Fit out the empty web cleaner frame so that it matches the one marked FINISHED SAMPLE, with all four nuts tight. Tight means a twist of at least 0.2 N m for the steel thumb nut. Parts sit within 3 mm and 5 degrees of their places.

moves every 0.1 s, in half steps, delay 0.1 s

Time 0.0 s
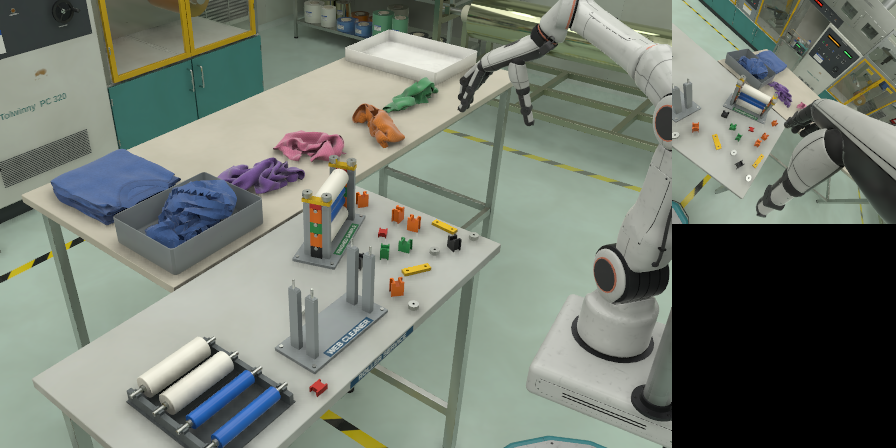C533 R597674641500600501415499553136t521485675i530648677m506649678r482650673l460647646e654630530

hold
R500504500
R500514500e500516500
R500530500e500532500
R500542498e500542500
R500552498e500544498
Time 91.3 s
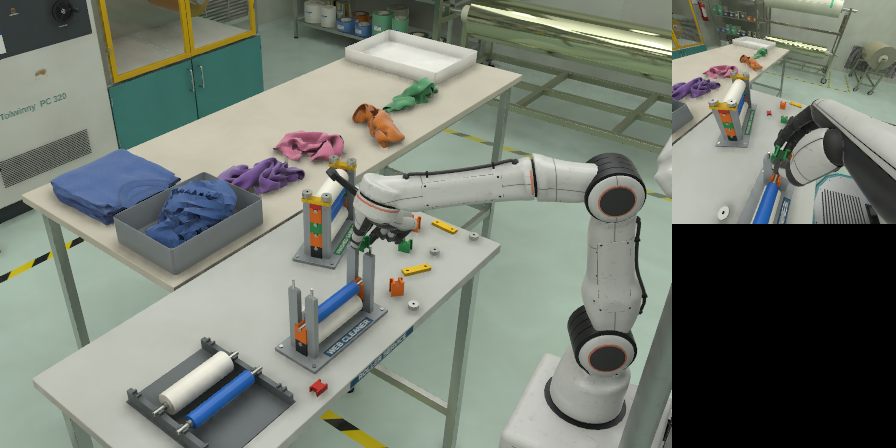C533 R517726581465590528562500578017t522548677i534587678m509586678r486561579l469559573e623659523

hold
R500500498500500498500
R500504498501500496500
R500512498501500496500
R502518500
R502528500
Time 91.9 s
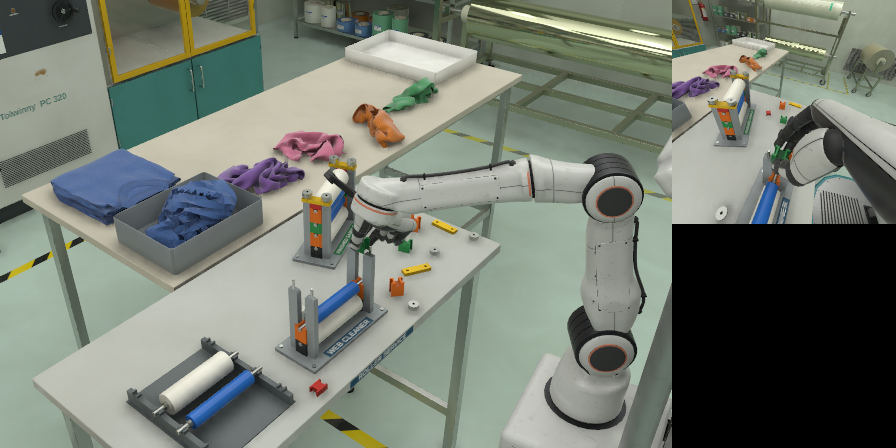C533 R516727581467590528562498578017t522548677i534587678m509586678r486561579l469559573e622659523

R502540500
R502558500
R502568500
R504560501
R504546501
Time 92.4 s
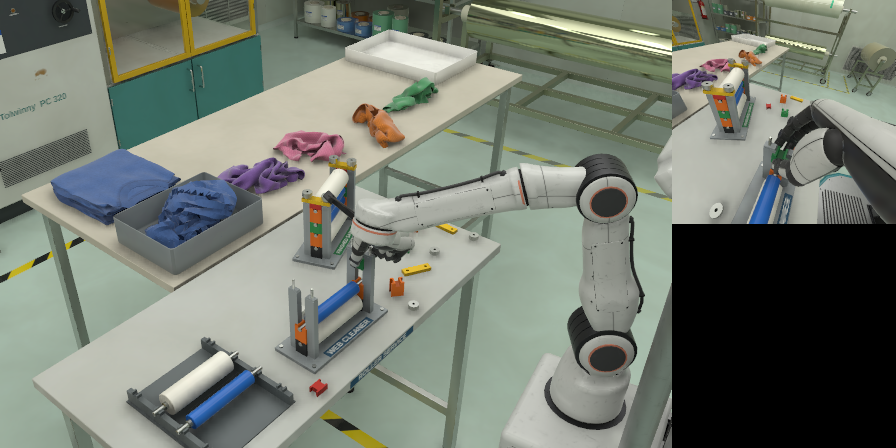C533 R516740581467590528562498578017t522548677i534587678m509586678r486561579l469559573e619660523

R502528500
R502516500
R502506499
hold
hold
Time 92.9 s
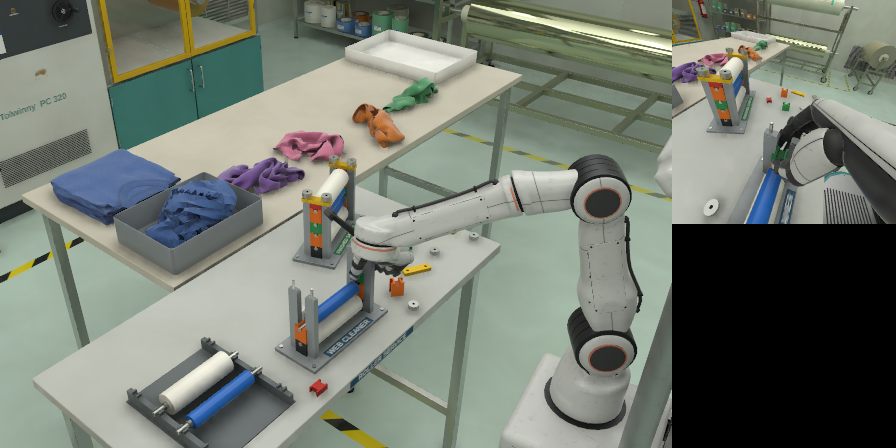C533 R516748581467590528562498578017t522548677i534587678m509586678r486561579l469559573e617660523

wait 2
Rt502518494i498490497m500490496
Rt501506498i499497499m500497499
Rt500499500i500501500m500501500
Rt500499500
Rt500499500i500502500m500502500
Rt500498500i500502500m500502500
Rt500494500i500506500m500506500r500499502l500499502
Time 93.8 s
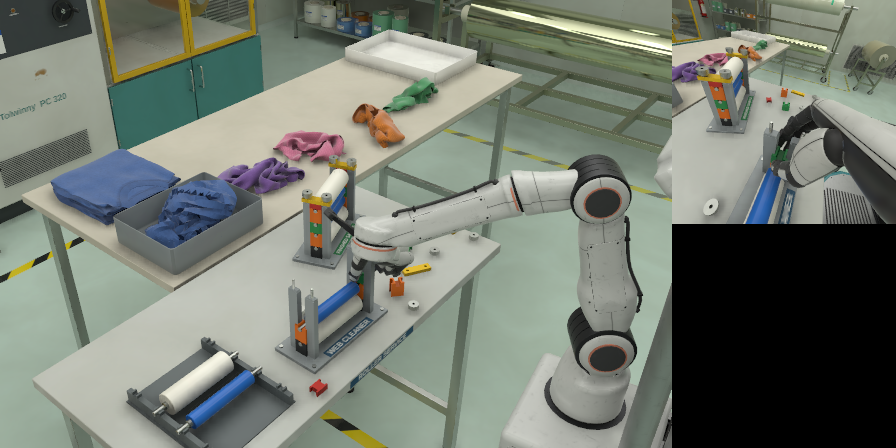C533 R516748581467590528562498578022t522545677i534589678m509588678r486561579l469559573e617660523

Rl500500504
Ri500503500r500497508l500499505
Rr500498505l502496505
Rr500496506l501497506
Rr500498505l500500504
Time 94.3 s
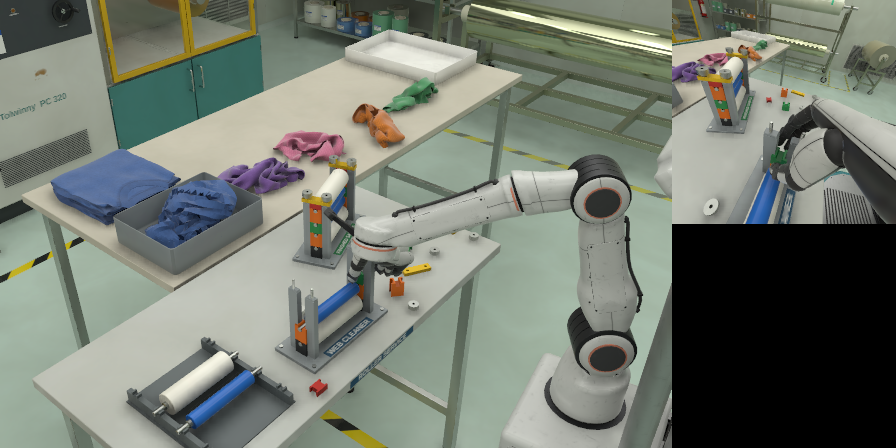C533 R516748581467590528562498578033t522539677i534594678m509594678r486558586l469556579e617660523

Rl500501504
Rr500500503
Rr500501502
R502494500t500498500i500501500m500501500r500501502l501499501
R502474500r500501502l501499501
R502446500
